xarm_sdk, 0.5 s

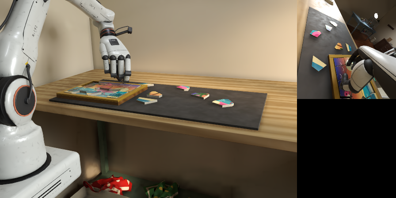R 587 -29 41, -1 0 -100, -67 -74 1, 19, tips 24 38 154, 24 95 156, 9 62 105, -14 57 93, -31 55 84. Camera -385 -569 309, 88 38 -29, 39 -92 -3
arm.set_servo_cartesian([587.4, -28.9, 41.3, 179.5, 0.5, -42.5])
arm.set_gripper_position(119)
arm.move_thumb(23.7, 37.8, 154.5)
arm.move_index(24.1, 95.0, 156.3)
arm.move_middle(9.0, 61.6, 104.7)
arm.move_ring(-13.8, 57.4, 93.5)
arm.move_little(-30.6, 55.0, 84.3)

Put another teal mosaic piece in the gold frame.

arm.set_servo_cartesian([677.0, -79.3, 40.8, 180.0, -0.2, -46.2])
arm.move_thumb(23.7, 38.6, 154.6)
arm.move_index(24.2, 94.7, 156.2)
arm.move_middle(9.0, 61.6, 105.7)
arm.move_ring(-13.8, 57.4, 94.2)
arm.move_little(-29.6, 55.1, 84.3)
